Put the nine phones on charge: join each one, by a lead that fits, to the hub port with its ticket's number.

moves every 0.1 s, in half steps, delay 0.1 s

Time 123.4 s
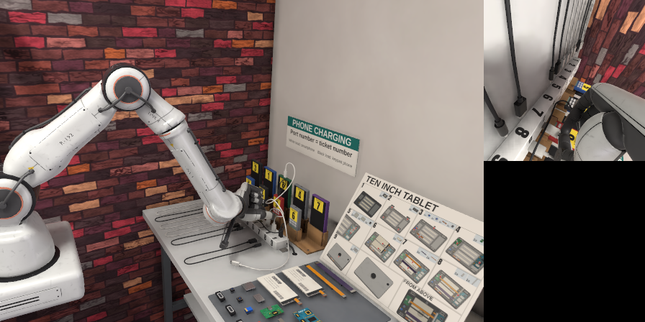C518 R528643548586534538457508590000t524556655i526575657m509564589r485561579l468559572e434529473

Rt501507496i501494497
Rt501508496i501493496
Rt502509495i502492496
Rt502511494i502490495
R497500497t502512494i502489494
R495502496t502513493
R493502496
R493502496
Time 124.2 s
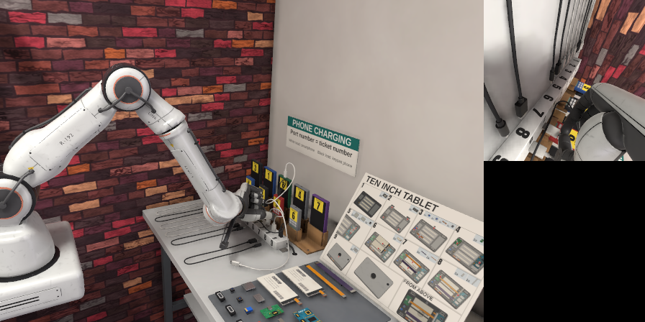C518 R528643548586534538457508590000t524557655i526575657m509564589r485561579l468559572e434529473

R494504494
R494504494
hold
hold
hold
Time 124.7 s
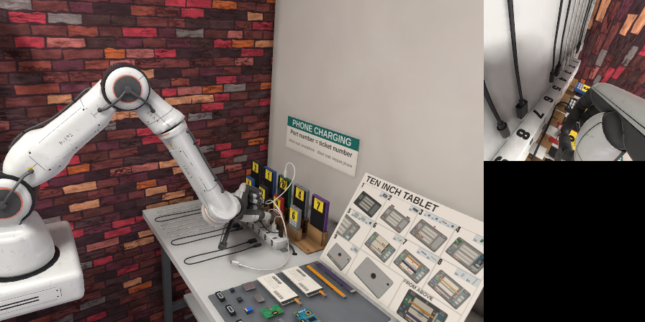C518 R527643547586534538458508590000t523557655i526575657m509564589r485561579l468559572e433529473

R497504497t504520488i504482488m500500501r500500501l501499501
R497506497t506529481i506474481
R495508496t506530480i506473480l501500501
R496508494r500500499
R496510494t506530480l500501500
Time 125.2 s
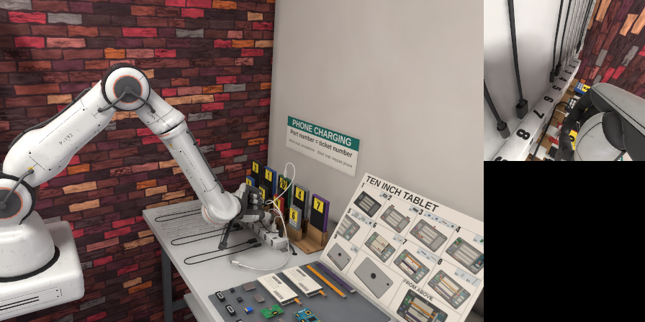C518 R527643547586534538457508590000t523557655i526575657m509564590r485561580l469559573e434529473

Rm500500499r500501499
R496514494
R494520494
R494522494
R494526494
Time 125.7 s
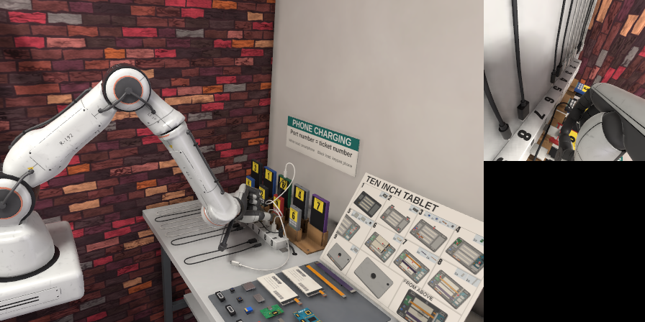C518 R527644547586533538457508590000t523557655i526576657m509564589r486561580l468560572e434529473

R496528494
R496524494
R494524494
hold
hold
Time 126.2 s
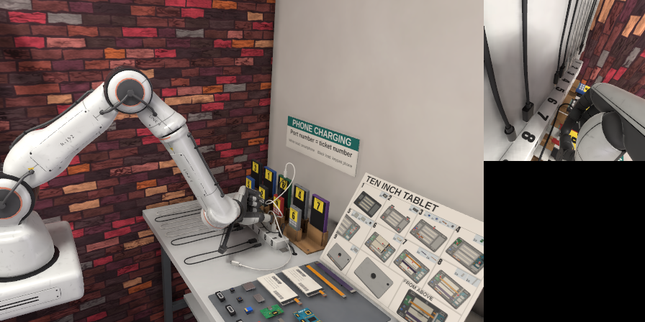C518 R527645547586533538457507590000t521558655i526576657m509564589r486561580l468560572e435530474

hold
hold
hold
hold
R495510496499500502500
